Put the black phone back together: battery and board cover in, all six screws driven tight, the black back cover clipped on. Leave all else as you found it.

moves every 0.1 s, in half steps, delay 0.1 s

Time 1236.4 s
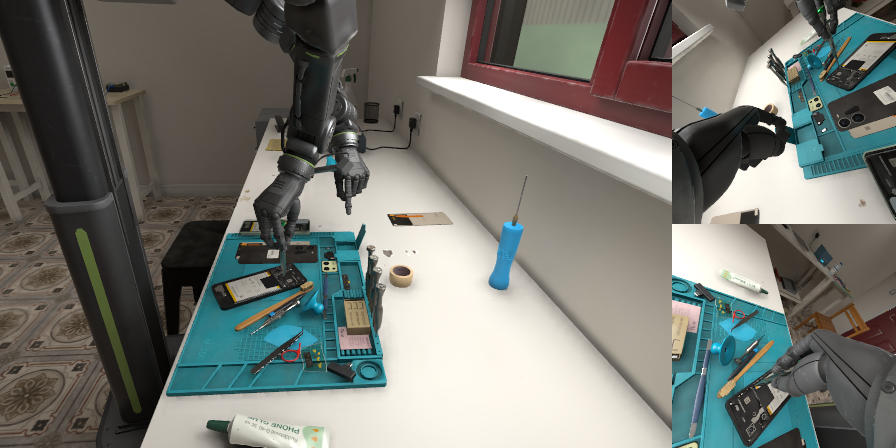C527 R478580393500600502442502419002t512531605i520546606m505547605r492535552l482534547e491477370 L506583447495600499462499592000t528435579i524411604m505467554r492468549l482469546e462491510

hold
R498500502
R498502502
R498504502
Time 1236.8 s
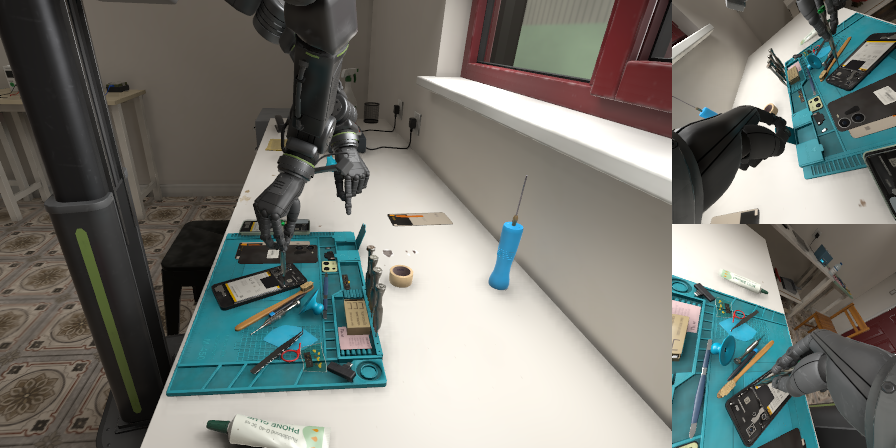C527 R478581393500600502442502419002t511531605i520545606m505547605r492535552l482534547e491478370 L506583447495600499462499592000t528435579i524411604m505467554r492468549l482469546e462491510

hold
R498502500
hold
hold
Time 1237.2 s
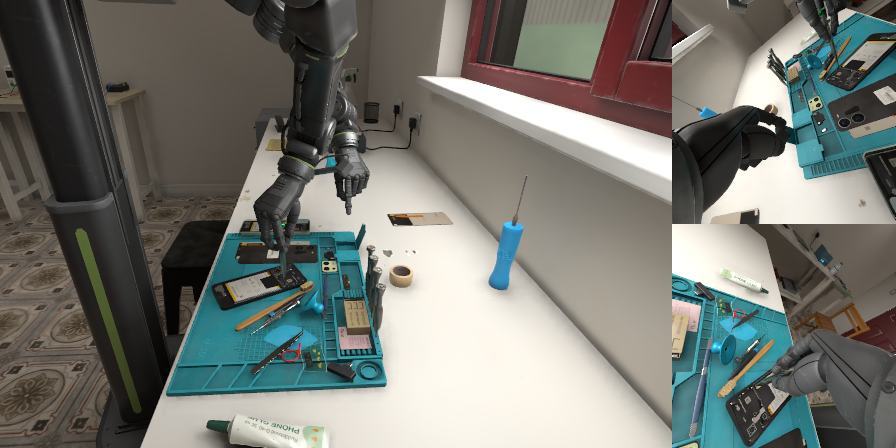C527 R478581393500600502442502419002t511531605i520545606m505547605r492535552l482534547e491478370 L506583447495600499462499592000t528435579i524411604m505467554r492468549l482469546e462491510

hold
hold
Rt501504499
hold
hold
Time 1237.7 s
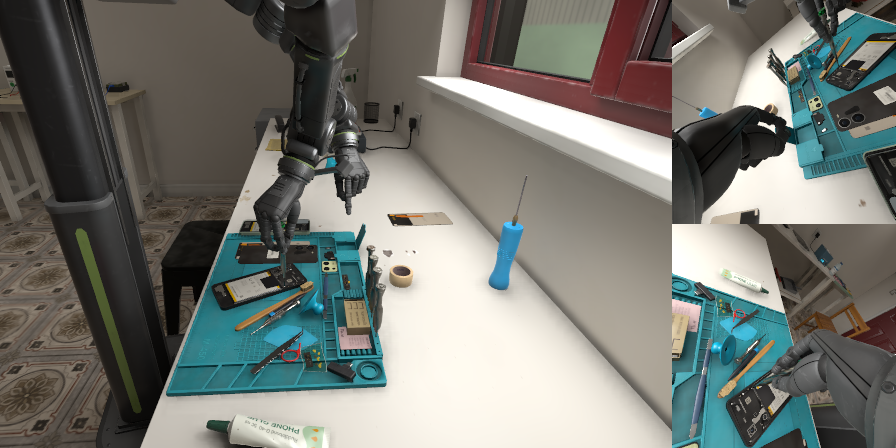C527 R478581393500600502442502419002t512531605i520545606m505547605r492535552l482534547e491478370 L506583447495600499462499592000t528435579i524411604m505467554r492468549l482469546e462491510

R498500502
hold
R498502502
R498502502500502500500
R498502502500508500500
R498502502500516500500
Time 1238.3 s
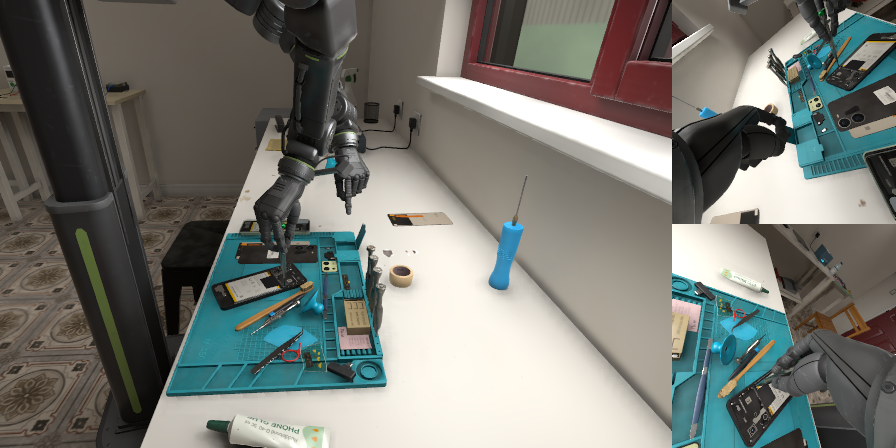C527 R478582393500600502441502419002t512531605i520545606m505547605r492535552l482534547e490478370 L505583447495600499462499592000t528435579i524411604m505467554r492468549l482469546e462491510

R498502500500528500500
R498502500500540500500
R498500500500556500500
R496500499500570500500
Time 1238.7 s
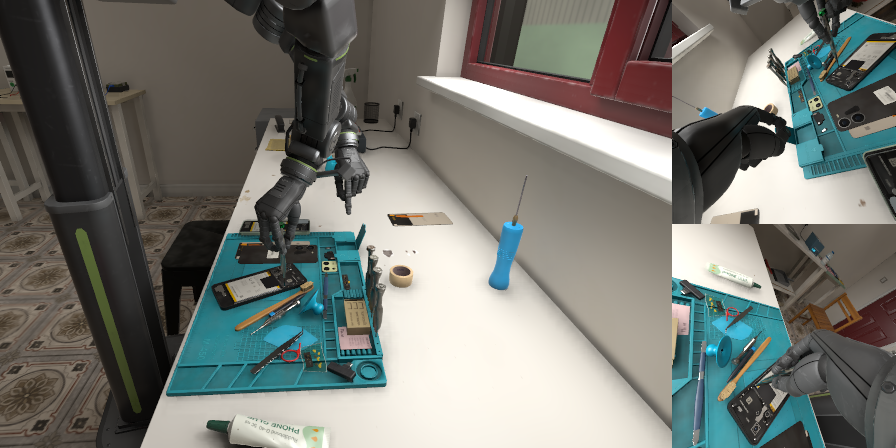C527 R478582393500600502429502429002t512531605i520545606m505547605r492535552l482534547e489478368 L505583447495600499462499592000t528435579i524411604m505467554r492468549l482469546e462491510

R496500501500582500500
R498500500500590500500
R498500500500594500500e474496457
R498500500500596500500
